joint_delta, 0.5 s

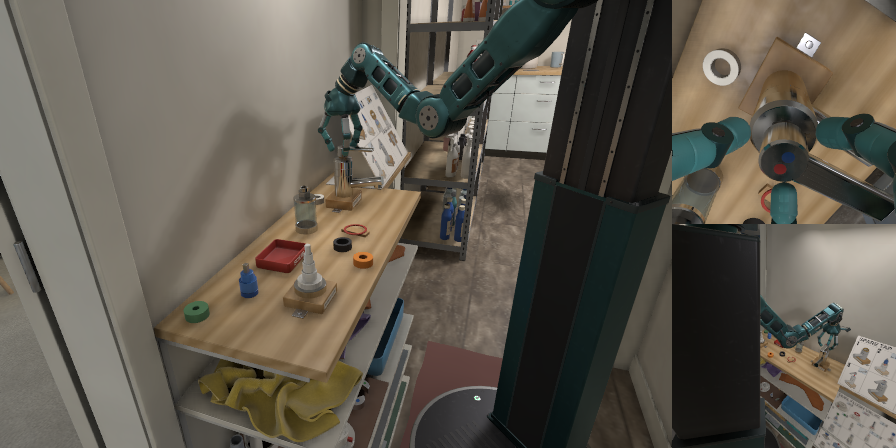R joints 77 36 86 19 -86 154, 234 -511 1069, 0 0 -100, -69 72 0, 49, tips 0 -33 152, 28 16 152, -28 16 152. Torso joints 811. Base. Camera 756 523 1381, -39 -82 -43, -90 44 -3

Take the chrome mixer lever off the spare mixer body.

R500500500500500500485t500508500i493496500m507496500 B500500500
